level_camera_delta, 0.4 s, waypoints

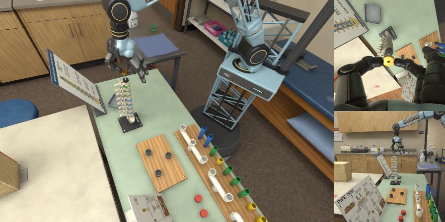R -154 520 637, 0 100 -1, 99 0 -13, 24, tips 0 -26 158, 30 94 176, 0 21 159, -30 95 176. Base. Camera 934, 6 78 62, 100 -8 0

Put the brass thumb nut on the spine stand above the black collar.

R500520500500500500485t500504498i500500500m500493497r500499499 B500500500
